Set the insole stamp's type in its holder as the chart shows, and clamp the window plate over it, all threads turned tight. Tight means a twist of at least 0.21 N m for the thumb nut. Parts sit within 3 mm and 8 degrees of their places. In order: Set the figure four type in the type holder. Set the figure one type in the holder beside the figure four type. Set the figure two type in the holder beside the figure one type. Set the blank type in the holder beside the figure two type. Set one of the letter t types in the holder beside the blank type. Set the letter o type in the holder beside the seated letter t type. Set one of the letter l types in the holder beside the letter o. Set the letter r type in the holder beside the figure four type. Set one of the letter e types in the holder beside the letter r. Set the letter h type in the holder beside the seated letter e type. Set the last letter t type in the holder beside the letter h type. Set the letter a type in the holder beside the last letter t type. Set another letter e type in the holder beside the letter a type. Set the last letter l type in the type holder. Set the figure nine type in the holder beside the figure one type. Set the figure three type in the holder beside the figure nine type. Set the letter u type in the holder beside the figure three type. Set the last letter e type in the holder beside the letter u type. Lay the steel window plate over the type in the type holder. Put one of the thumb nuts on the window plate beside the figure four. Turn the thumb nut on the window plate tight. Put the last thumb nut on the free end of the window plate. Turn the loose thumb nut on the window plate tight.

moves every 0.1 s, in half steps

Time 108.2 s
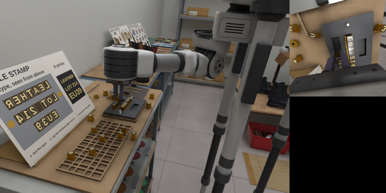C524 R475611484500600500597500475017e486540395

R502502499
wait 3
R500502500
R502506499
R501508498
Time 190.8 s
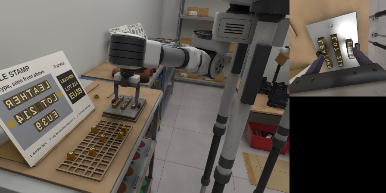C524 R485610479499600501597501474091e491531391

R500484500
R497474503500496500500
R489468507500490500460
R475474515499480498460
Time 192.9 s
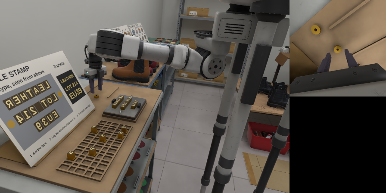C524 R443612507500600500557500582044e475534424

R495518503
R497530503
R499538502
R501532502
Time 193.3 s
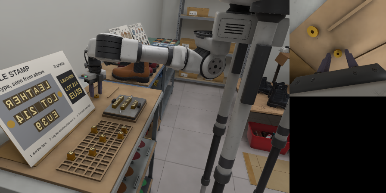C524 R442619507500600500557500582044e474537425

R502520499500500500471
R500508500
hold
R500500500
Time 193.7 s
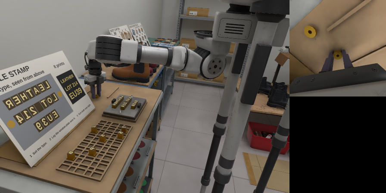C524 R443621507500600500557500582027e474538426

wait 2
R500498500
R500482500
R501464498500498500500
R509446487500490500500e508474481
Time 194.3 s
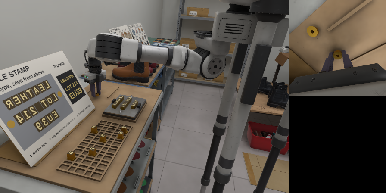C524 R443618507500600500557500582027e474536425

R522438474498480501500e514468465
R535450451498462501500e521464447
R551472435499446498500e530462432
R561488420499434498500
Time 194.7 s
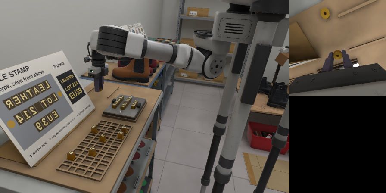C524 R450607497500600500533500594027e479529414

R568494412500428500500
R573496408500426500500
R573498408499426498500e562472413
R571504409499426498500e563500411
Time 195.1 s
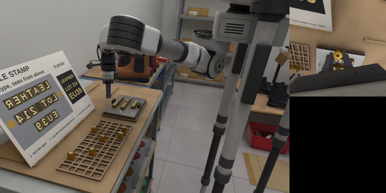C524 R463606480499600500485500599027e491521395

R568508414499428498500e566508414
R557512427500438500500e563500432
R545512443500452500500
R530510463499470498500
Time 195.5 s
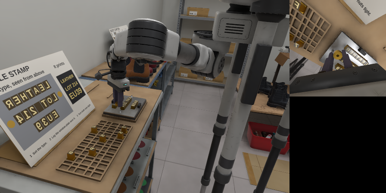C524 R478608461500600500437500578027e504521379

R514506482499486498500
R504504493498494501500
hold
R500500500500500500500
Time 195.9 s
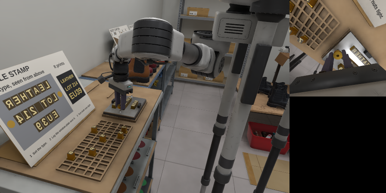C524 R480609459500600500432500573027e506521378

hold
hold
R498500499
R495502495
R493504496
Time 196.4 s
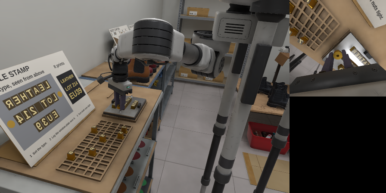C524 R479609458500600500432500573027e506521377

R496504499
R501504502
R504504501
R504504501
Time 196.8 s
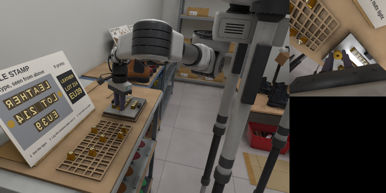C524 R479610458500600500432500573027e506521377

R502504501
R501506502
R502506501
hold
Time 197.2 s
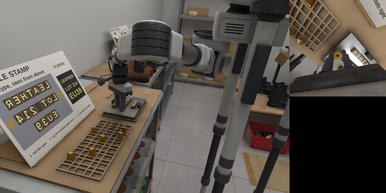C524 R479611458500600500432500573027e506522378

R500504500
R498506499
R498508499
R498508501
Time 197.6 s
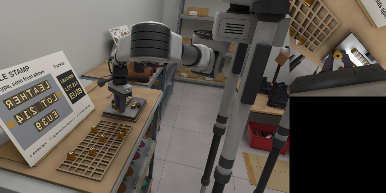C524 R479613458500600500432500573027e505523378

hold
hold
R498502501500524500500
R498502501500550500500
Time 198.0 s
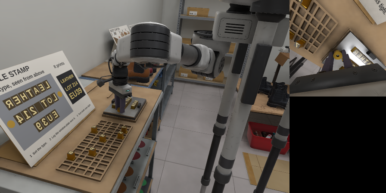C524 R479613458500600500437500578027e505523378

R498502501500578500500
R499502502500600500500
R499502502500612500500
R499502502502614499500
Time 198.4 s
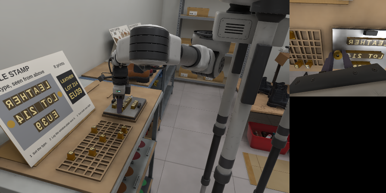C524 R479613459500600499511501599027e505524378

R501502502502614499500
R501502502502614499500
R501502502502612499500
R501502502502612499500
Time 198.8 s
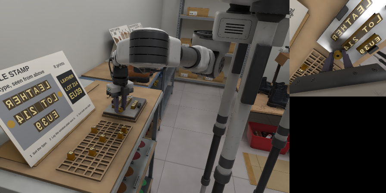C524 R479613459500600500581501558027e505526377

R501502502502614499500
R502502501502614499500
R502502501500612500500
R502502499500612500500
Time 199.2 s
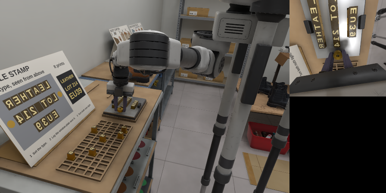C524 R480613459499600500598501478027e505527377

R502502499501614498500e502514493
R502502499499614498500
R502502499500612500500
R501502498500612500500
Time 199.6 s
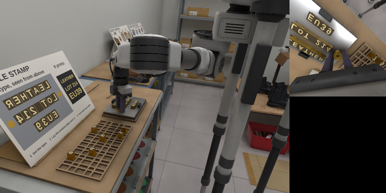C524 R480613459499600500548500412027e505529376

R501502498499612498500
R499502498499612498500
R499502498500612500500
R499502498500612500500
